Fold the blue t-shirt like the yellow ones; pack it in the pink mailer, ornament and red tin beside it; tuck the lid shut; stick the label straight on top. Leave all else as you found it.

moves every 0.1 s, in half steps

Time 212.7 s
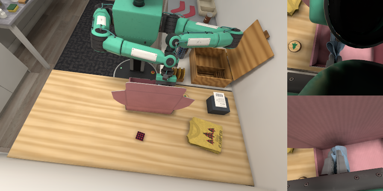C563 R538675340497584445401504511008e448622397 L544671373495587452401500511006e635624419

R473532504 L471530504499500498500
R469530504 L467530504
R466528503498500501500 L466528503
R466526503 L466528503
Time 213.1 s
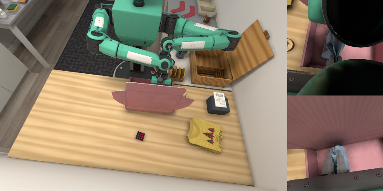C563 R532681340497583445401504511008e442625395 L537677373495587451401501511006e630624413

R469528504 L467528504501500497500
R470528503 L467530504
R470528503497500499500 L466530503
R470528501 L468530502
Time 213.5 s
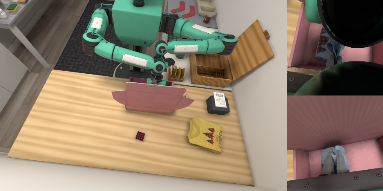C563 R526687340497583444401504511008e436627394 L531684373497588452401502511006e622625405

R470528503 L469530504e479514479
R470528503 L469530504499500498500e478514477
R470528503498500501500 L469530504e478516477
R470528501 L468530502e479518479
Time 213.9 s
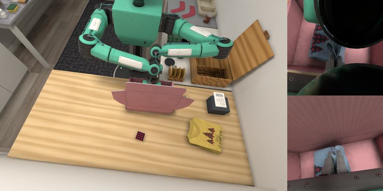C563 R519694340496582443401503511008e431630394 L524690373497587452401503511006e615626399

R470528501e492518497 L468530502
R470526501e490516498 L468530502
R470526501 L468528502499500498500
R470526503 L466530503
